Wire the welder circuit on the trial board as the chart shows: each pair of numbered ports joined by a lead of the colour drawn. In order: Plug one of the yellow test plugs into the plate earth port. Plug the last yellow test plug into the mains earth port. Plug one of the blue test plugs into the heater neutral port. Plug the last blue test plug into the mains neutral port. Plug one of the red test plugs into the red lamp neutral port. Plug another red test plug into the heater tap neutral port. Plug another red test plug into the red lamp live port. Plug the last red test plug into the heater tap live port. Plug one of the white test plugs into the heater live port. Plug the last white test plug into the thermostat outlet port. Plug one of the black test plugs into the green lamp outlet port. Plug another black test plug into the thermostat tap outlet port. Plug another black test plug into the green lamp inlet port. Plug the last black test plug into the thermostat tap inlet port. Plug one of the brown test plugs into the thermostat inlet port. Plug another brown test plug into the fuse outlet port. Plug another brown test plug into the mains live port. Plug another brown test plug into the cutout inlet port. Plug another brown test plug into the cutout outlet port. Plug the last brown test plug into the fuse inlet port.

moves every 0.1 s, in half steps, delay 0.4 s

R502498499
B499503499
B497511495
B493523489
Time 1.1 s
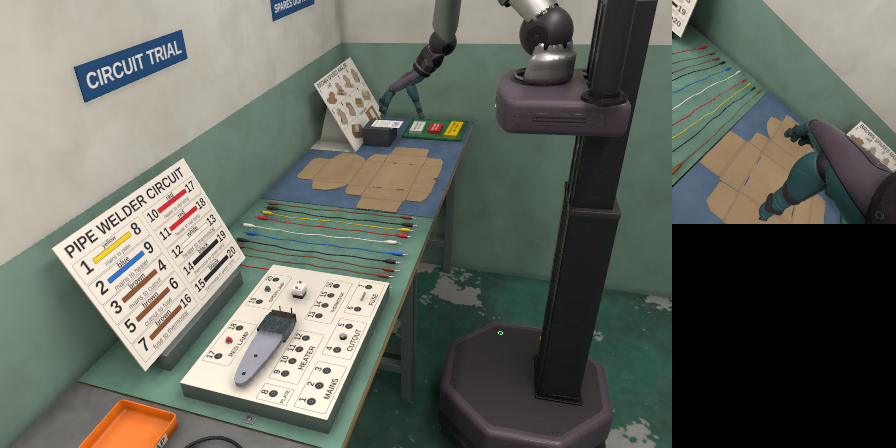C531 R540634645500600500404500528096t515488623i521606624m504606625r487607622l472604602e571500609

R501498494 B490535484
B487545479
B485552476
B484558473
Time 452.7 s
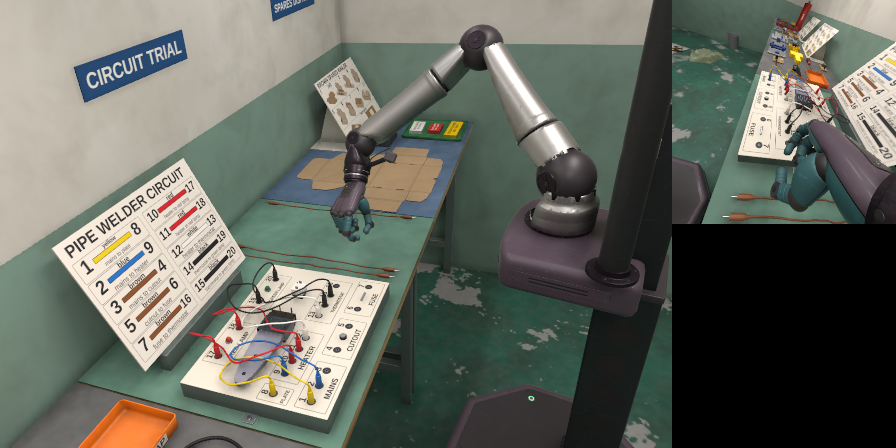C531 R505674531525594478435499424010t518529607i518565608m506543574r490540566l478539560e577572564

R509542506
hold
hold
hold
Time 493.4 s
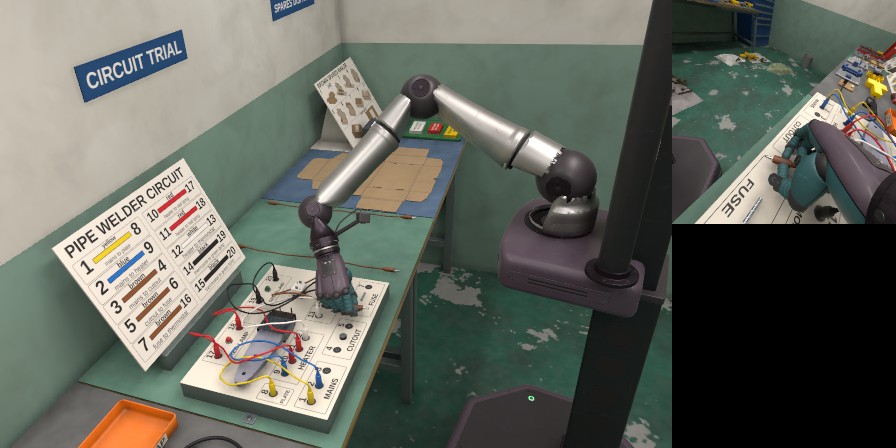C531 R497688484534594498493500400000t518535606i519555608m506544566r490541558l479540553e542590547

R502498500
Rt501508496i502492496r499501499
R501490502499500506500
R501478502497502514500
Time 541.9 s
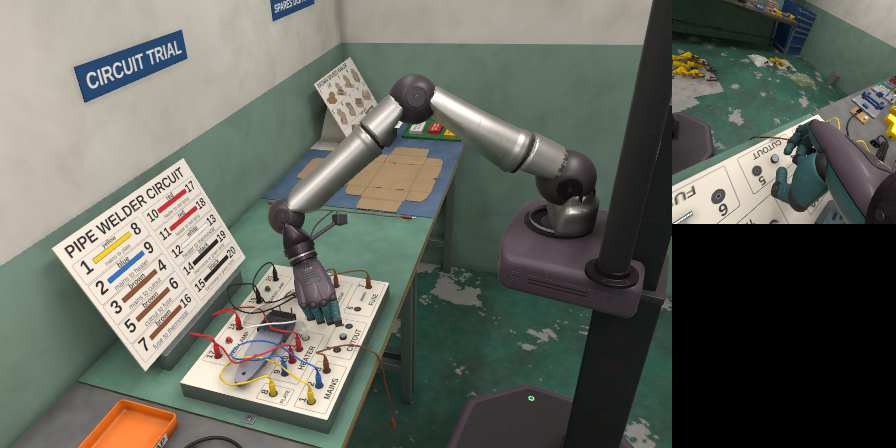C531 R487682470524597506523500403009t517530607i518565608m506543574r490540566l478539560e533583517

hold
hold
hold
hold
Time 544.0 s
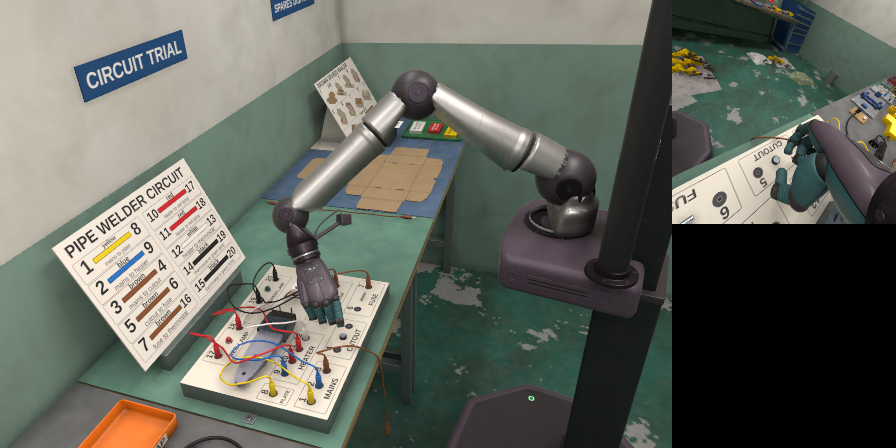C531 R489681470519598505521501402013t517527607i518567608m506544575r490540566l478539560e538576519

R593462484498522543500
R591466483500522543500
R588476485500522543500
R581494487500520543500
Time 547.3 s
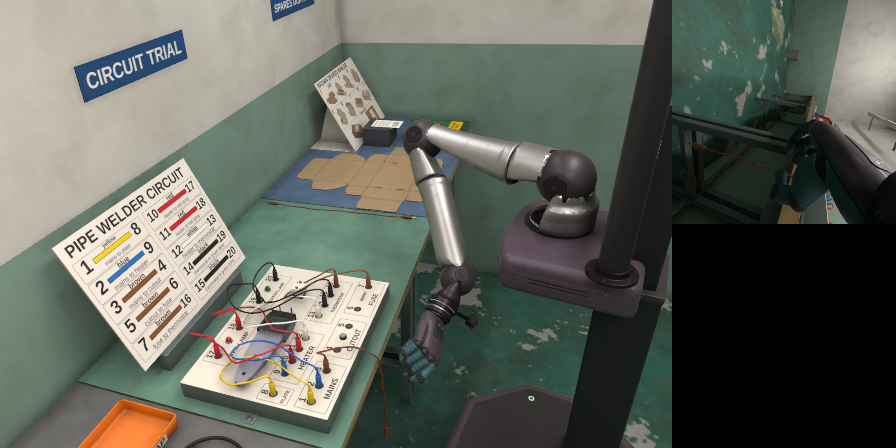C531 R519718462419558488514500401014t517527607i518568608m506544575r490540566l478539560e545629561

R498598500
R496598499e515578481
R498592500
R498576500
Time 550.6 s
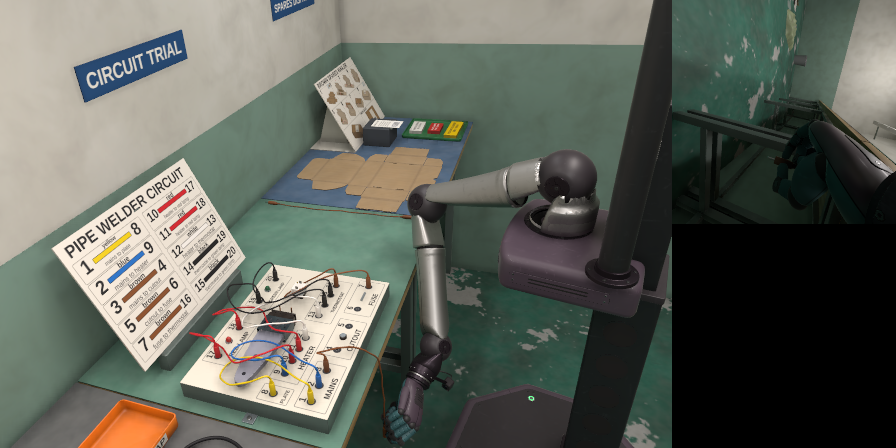C531 R509761460418556486517500401000t518535607i518557608m506543574r490540566l478539559e546661550

Rt501508496i501493496
Rm500500497r500500497l501500497
Rt501508496m500500497r500500497l501500498
Rm500500497l501500498
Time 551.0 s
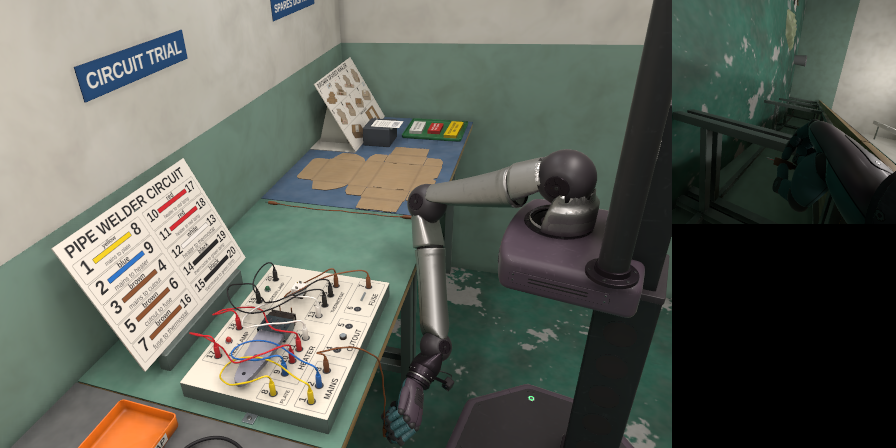C531 R509761460418556486517500401000t518534606i519556607m506543573r490540565l479539558e546661550

R502496500m500500497r500500497l500500498
R506494501
R512488501m500500497r500501497l500500498
R518482502
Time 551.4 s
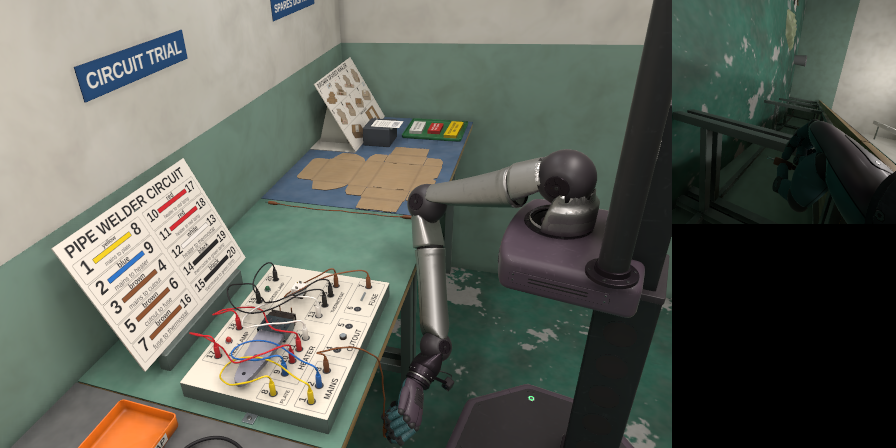C531 R509761460418556486517500401000t518535606i519556607m506544569r490540561l479539555e546661550

R520480503m500500497l500501498
hold
Rm500501498r499501499l500501499
hold
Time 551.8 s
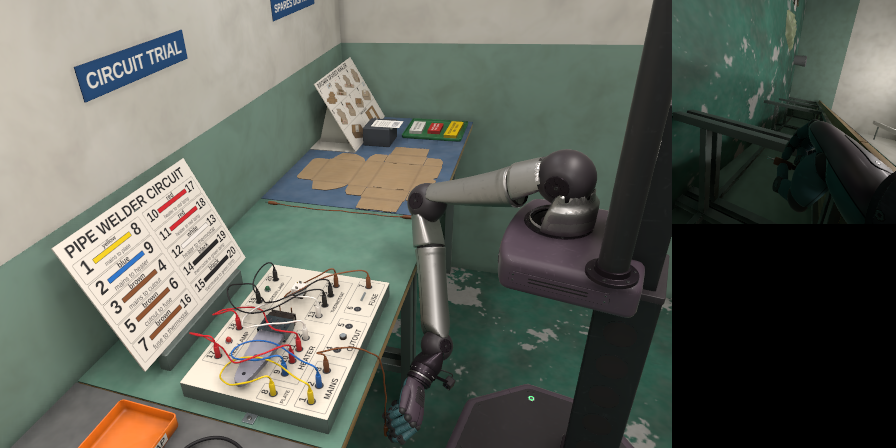C531 R510760460418556486517500401000t518535606i519556607m506544565r490541558l479539553e546660551

hold
Rr500502499l500501500
hold
hold
R500496500
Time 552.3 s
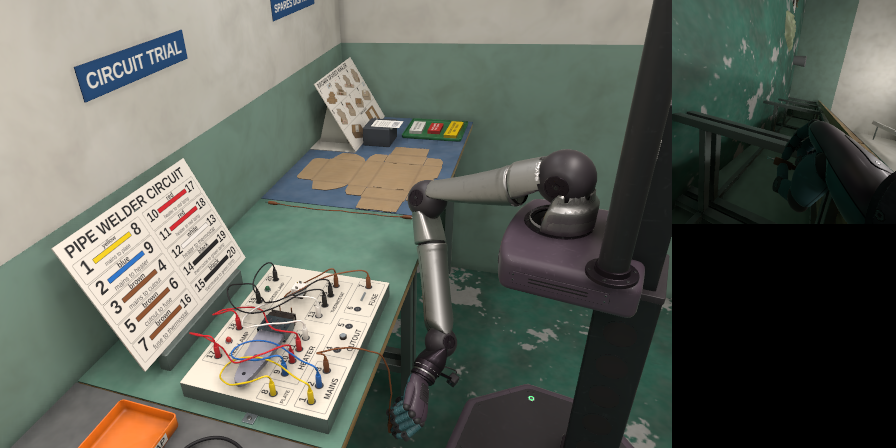C531 R512758461418556486517500401000t518535606i519556607m506545563r490543556l478541551e546659552

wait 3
R508482502
R516460504
R526430504t501509496i502492496
R532404504e500434535
R528382503500498500500e497414536
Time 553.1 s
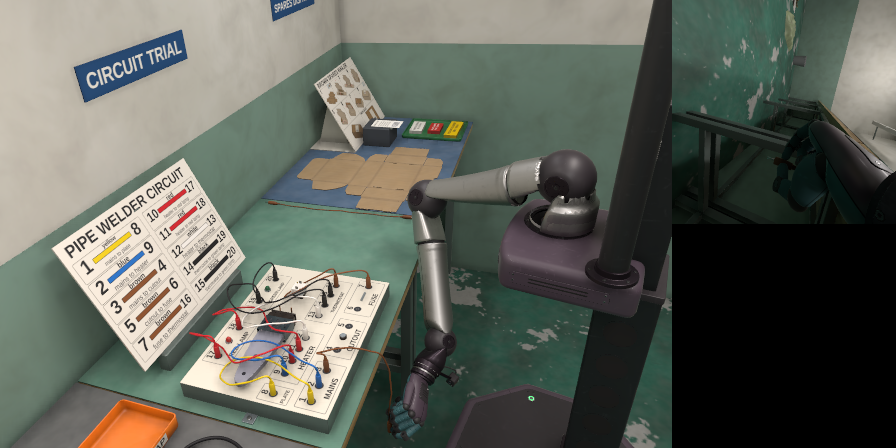C531 R511758461418556486517500401000t518535606i519556607m506545563r490543556l478541551e546658552

R522368501500498498500
R516362500500496498500
R513358497501496496500
R509356496501496496500
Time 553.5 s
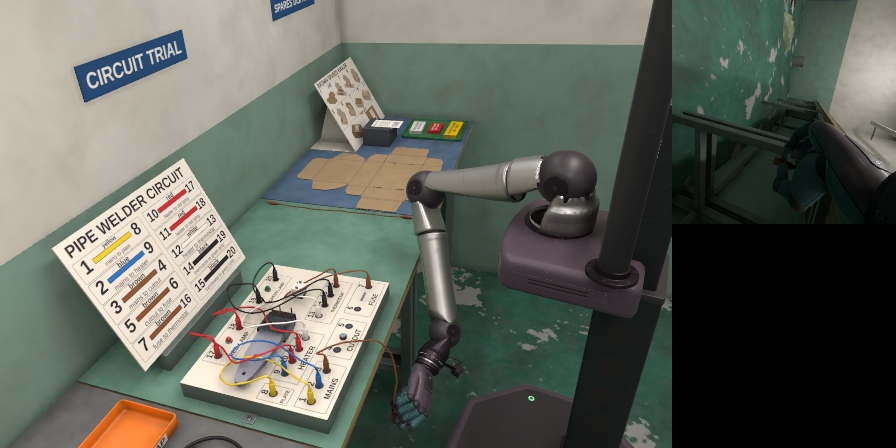C531 R515746461419556486517500401000t518535606i520556608m506545563r490543556l478541551e546648557

R509354496501496496500e505356505
R507354496501496496500e518354502
R507354496501496496500
R507356496501496496500
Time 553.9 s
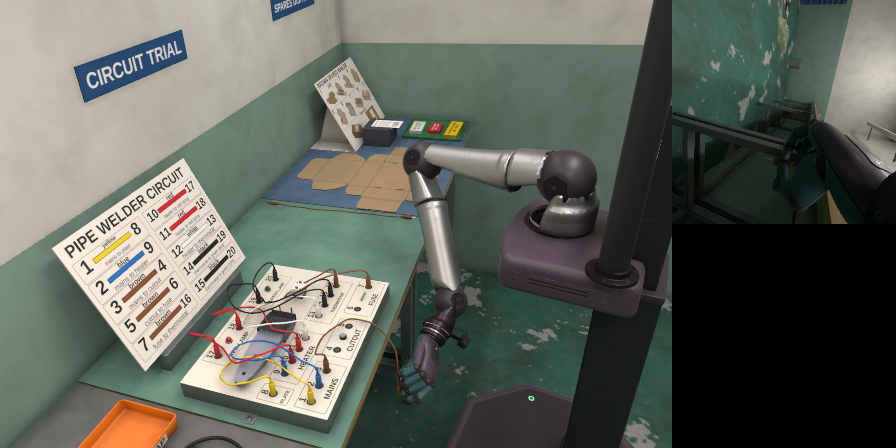C531 R518723461420558485519500402000t518535607i520556608m506545563r490543556l478541551e543627559

R510356494501496496500
R510356494501496496500e580348493
R509354496501496496500e601358498
R509356496499496496500e619374503
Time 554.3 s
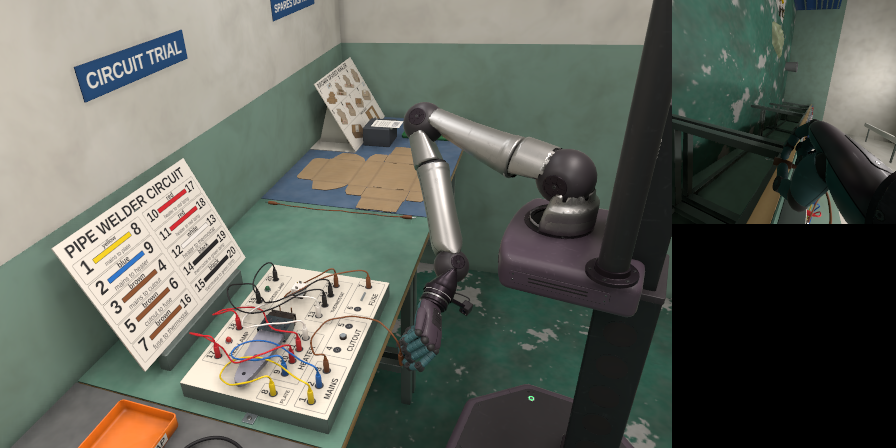C531 R518699461422560483521500402000t518535607i520556608m506545563r490543556l478541551e547601559

R504356499501496496500e628396509
R485364502501496496500e621432520
R461374509500496498500
R423398518
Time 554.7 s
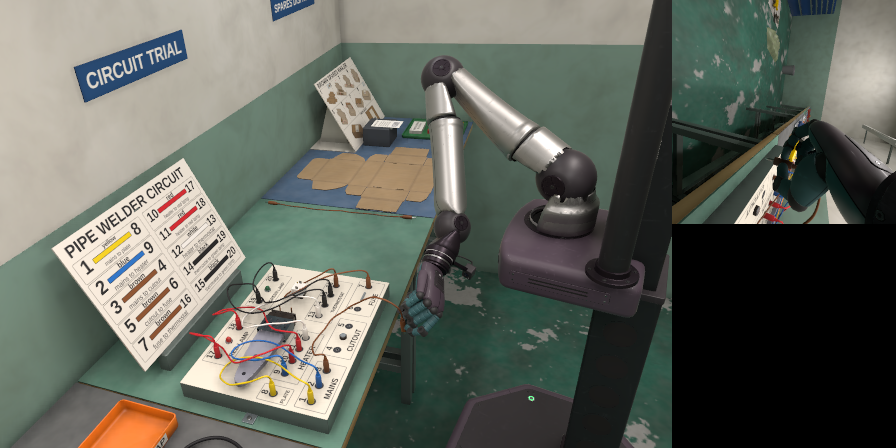C531 R520675460424562482523500403000t518535607i520556608m506545563r490543556l478541551e562576558

R395422525498498500500
R375446531
R366460533
R364468532
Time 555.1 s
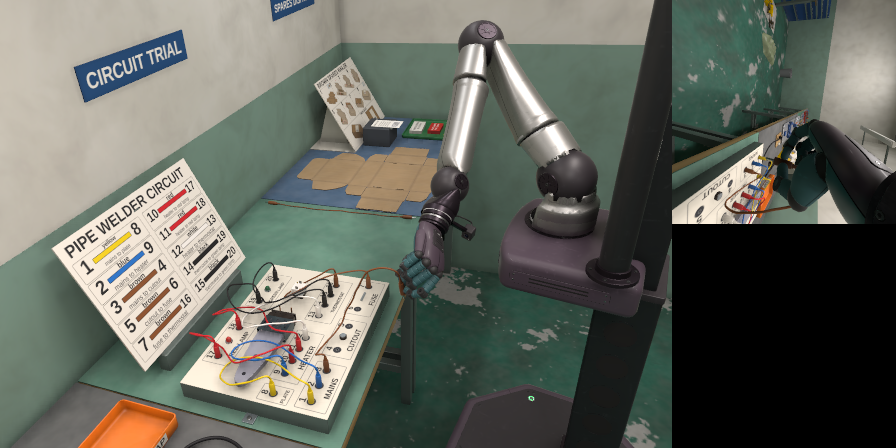C531 R516653460426564481525501403000t518535607i520556608m506545563r490543556l478541551e579567561

R364470534i500491495
R366470533
R366472533
R370484527498504501500i502492495
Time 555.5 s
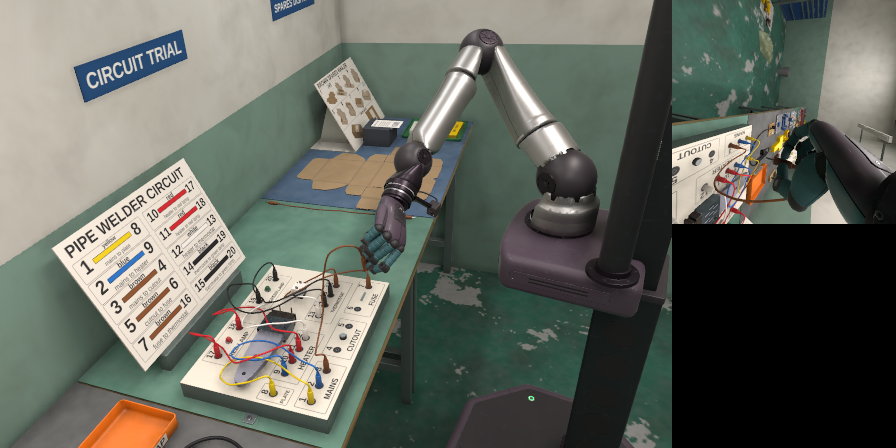C531 R496644465426564480526500403000t518535607i520556608m506545563r490543556l478541551e574577566

R384502519491508504500
R441540498482516506500
R504574476475522508500
R558594459471526509500
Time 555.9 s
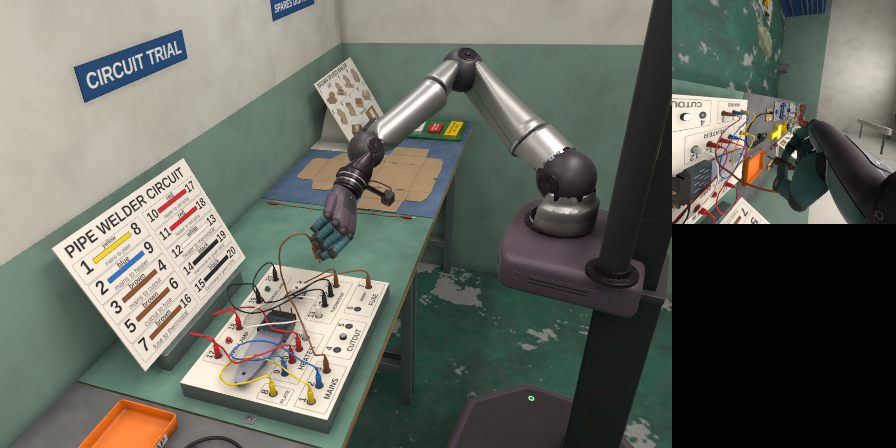C531 R473640470426564480526499403000t518535607i519555608m506545563r490543556l478541551e563586566

R584600453469526509500
R593602451469526507500
R588602454471524507500
R571598462478520507500
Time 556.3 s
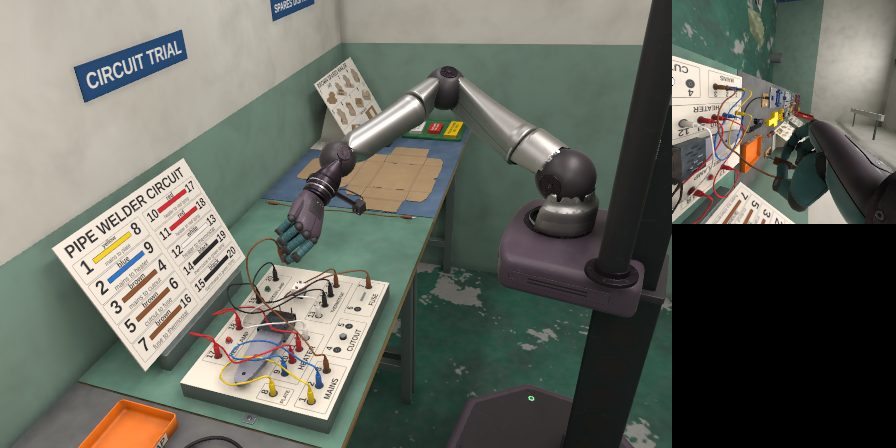C531 R463647469423560480517490402000t518535607i520555608m506545563r490543556l478541551e558595567

R550590473484514504500e476598504
R529574484e484586504
R516556494e493566504
R507534498e497536503
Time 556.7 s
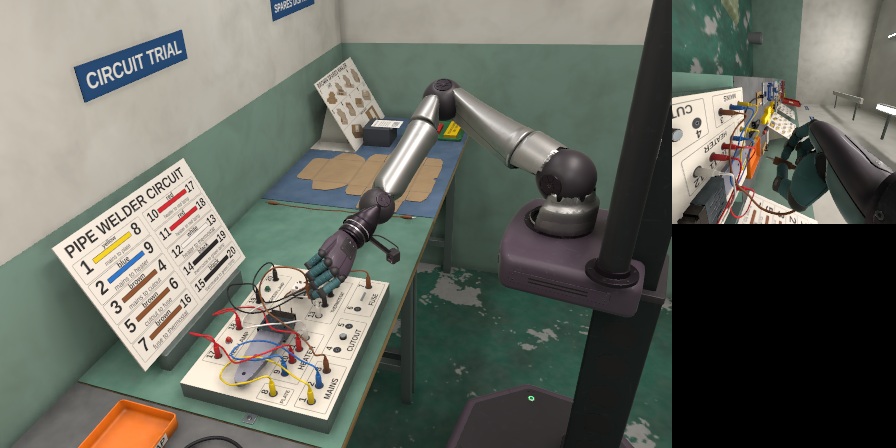C531 R477664462418554482504474403000t518535607i520555608m506545563r490543556l478541551e555606568

Re500518502
R502504500
hold
hold
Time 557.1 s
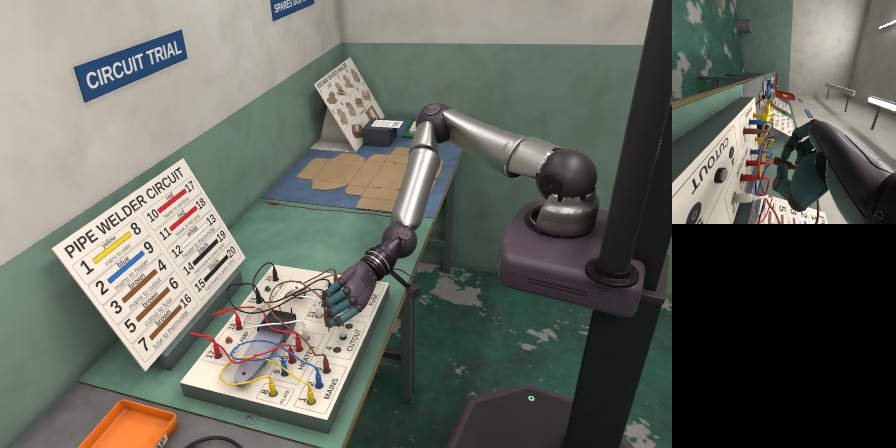C531 R481676459416552483500469405000t518535607i520555608m506545563r490543556l478541551e553618569

hold
hold
R505502497511492499500
R506508493523484498500
R506512491533478498500
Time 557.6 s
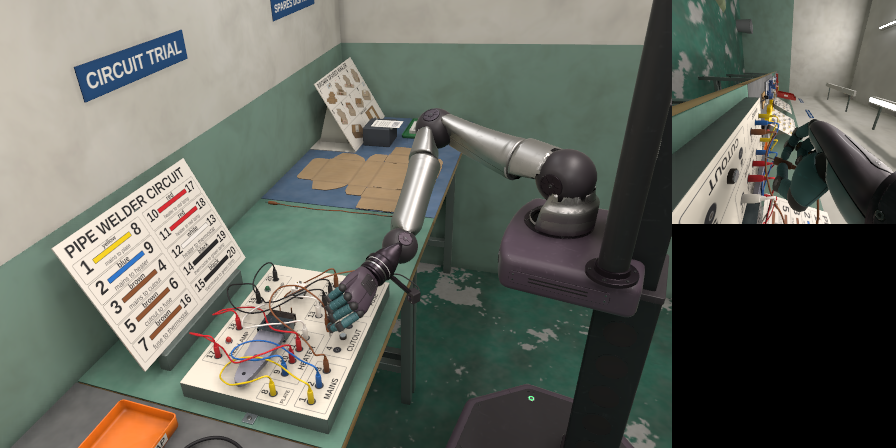C531 R481677459416552483500470405000t518535607i520555608m506545563r490543556l478541551e553619569

R509514490535476499500
R508516492535476499500
R508518492533476498500
R505520495525484498500
R503518497
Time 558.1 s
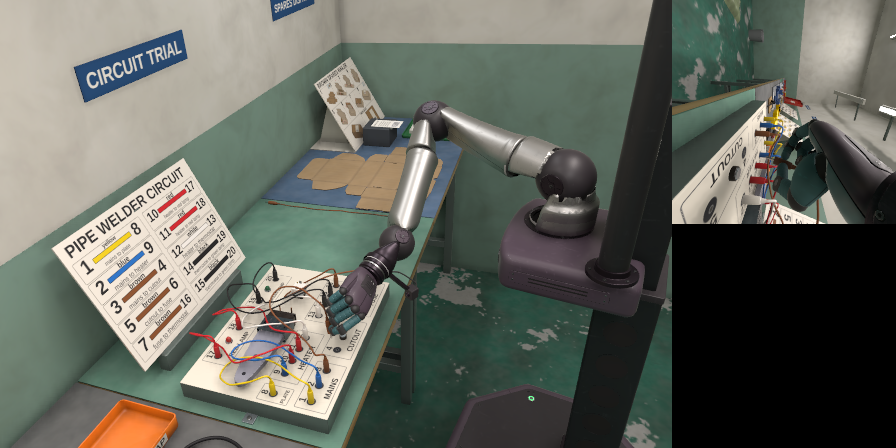C531 R482679458418555483508482402000t518535607i520555608m506545563r490543556l478541551e550607564

hold
R504506501502498499500
hold
hold
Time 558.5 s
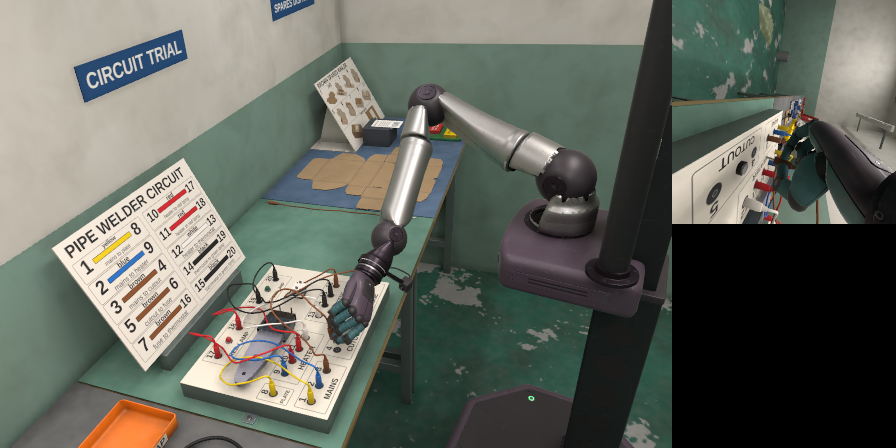C531 R483682457421558483520499402000t518535607i520555608m506545563r490543556l478541551e546599557

R502498500
hold
hold
R504498499
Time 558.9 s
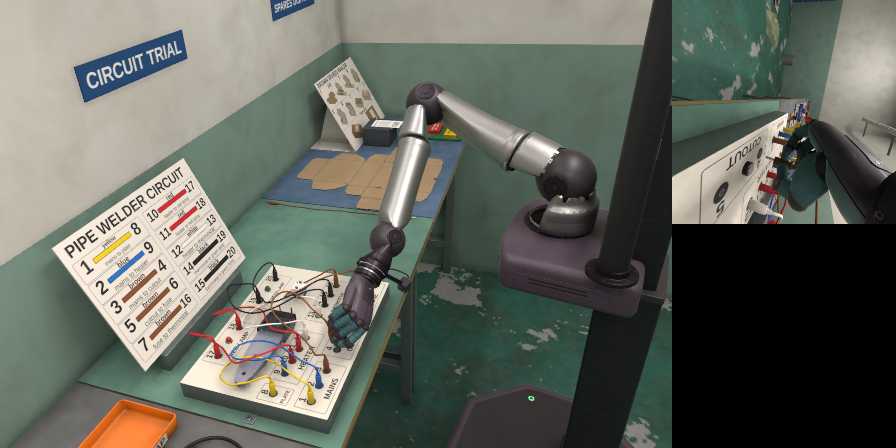C531 R483684457421559483521500402000t518535607i520555608m506545563r490543556l478541551e546598557

R505500497
R507504498
R504508499
R506510501
R506508501
R506508501
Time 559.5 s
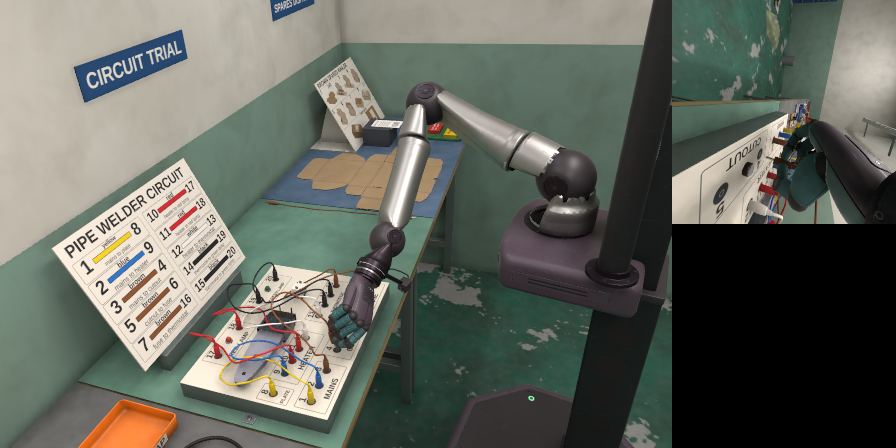C531 R483684456421559483521500402000t518535607i520555608m506545563r490543556l478541551e546598556

R506506501
R506506501t502509495
hold
R503502503
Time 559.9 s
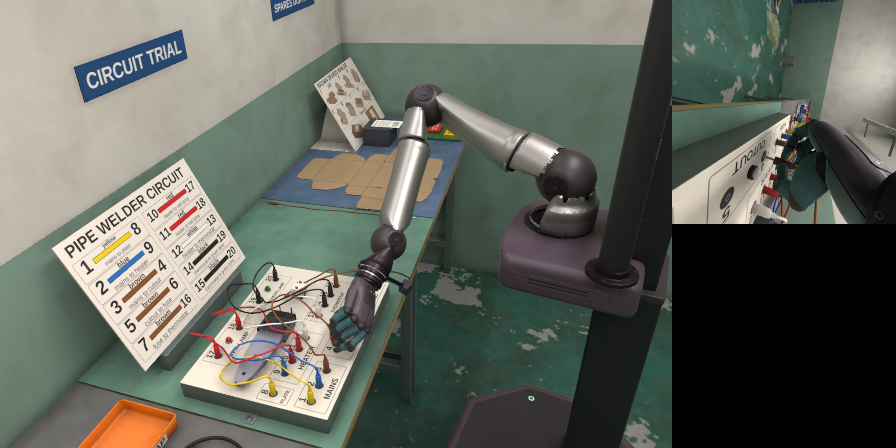C531 R484686456421559483521500402000t518535607i520555608m506545563r490543556l478541551e545600557

R506502501
R510504502
R512504503
R512504503
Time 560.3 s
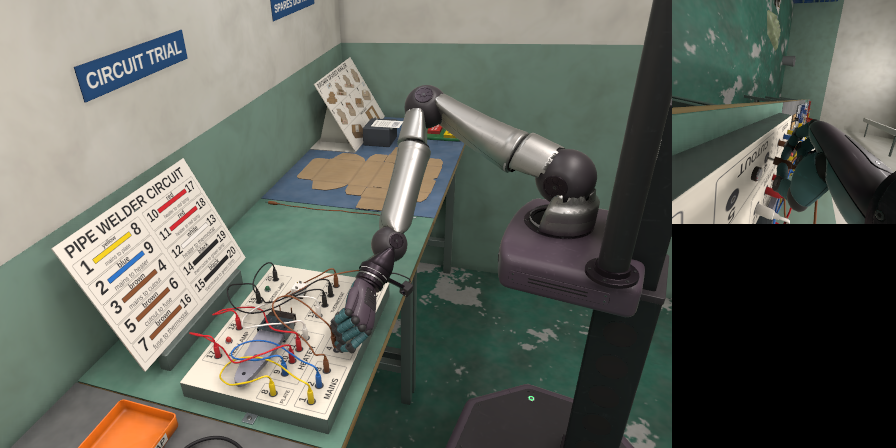C531 R484687456421559483521500402000t519535607i520555608m506545563r490543556l478541551e545600557

R507504504
R503504505
R499504504501500496500
R496504501501500488500t500509496i501491495
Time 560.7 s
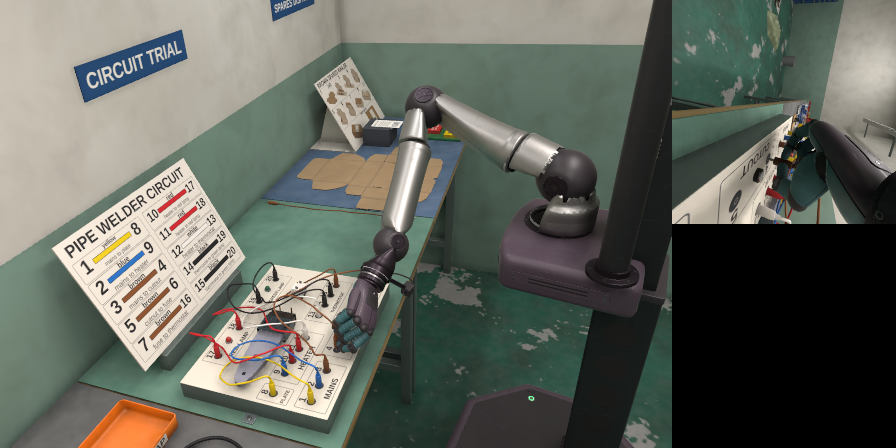C531 R485687457421559483521500402000t519535606i520556608m506545563r490543556l478541551e546601557

R497504497503500480500
R499504496504500476500
R500502498507500473500
R502502500507500473500
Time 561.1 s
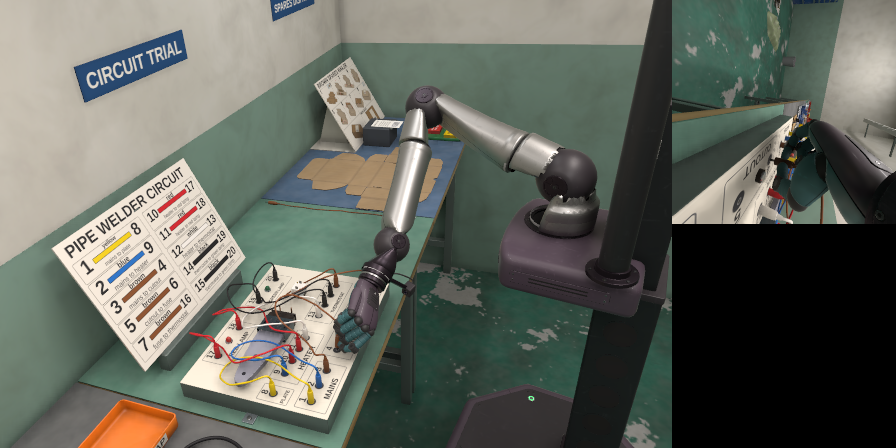C531 R485688457423561483521500402000t518535606i520556608m506545563r490543556l478541551e546601557

R501500502506500477500
hold
hold
hold
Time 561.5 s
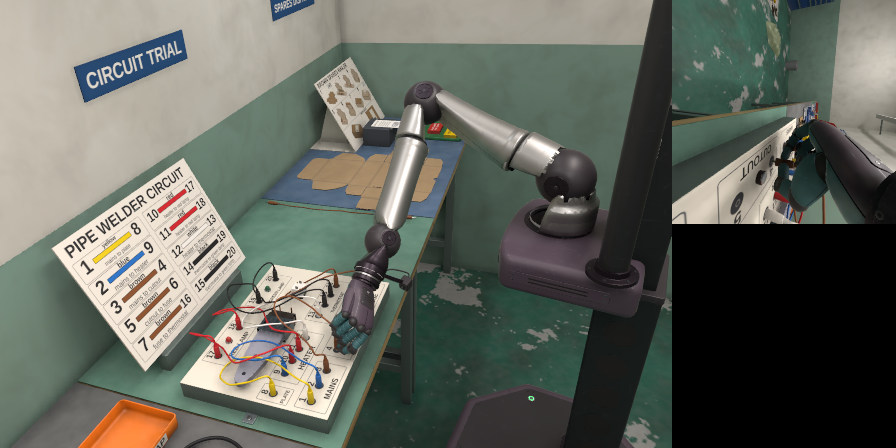C531 R485689457432572485521500402000t517535606i520556609m506545563r490543556l478541551e544596553

hold
hold
Rt501505497i500495496m500500502r500499502l500500501
Rt501499500i499503498m500499507r500499503l501498505
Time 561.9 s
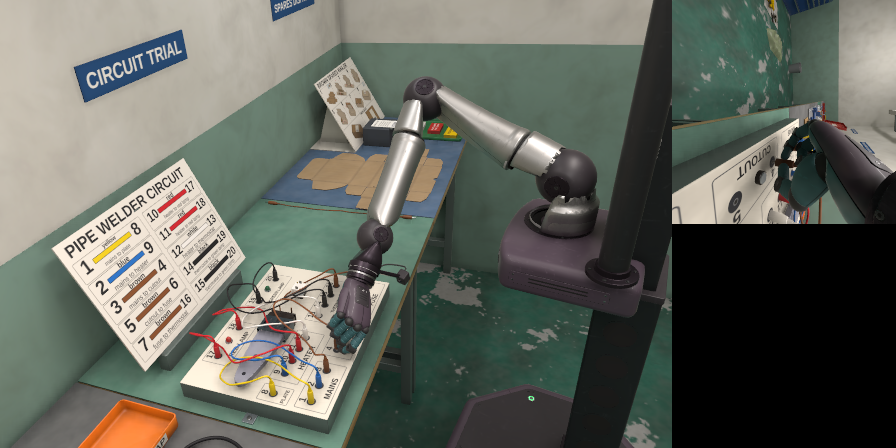C531 R485689457437576486521500402000t517535606i520556609m506545563r490543556l478541551e544594552

Rt501494501i498509499m500498508r500498508
Rt501492502i499510500m500499508r500498508l501498506
Rm500500505r500499506
Rt500498499i500502500r500499505
Rr500500504l500500501
hold
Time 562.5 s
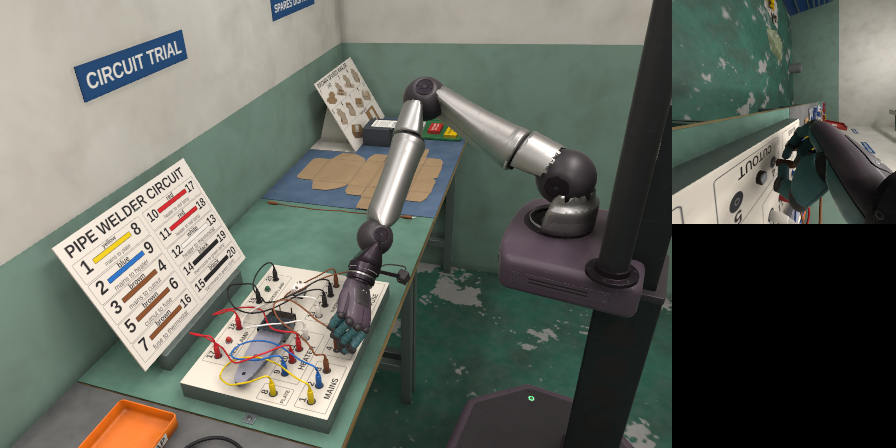C531 R486689457437577486521500402005t517532607i518562607m506543570r490541562l479539556e544594552

R502498500
R502498500500502498500
R500494500501504486500
R499490498502508474500
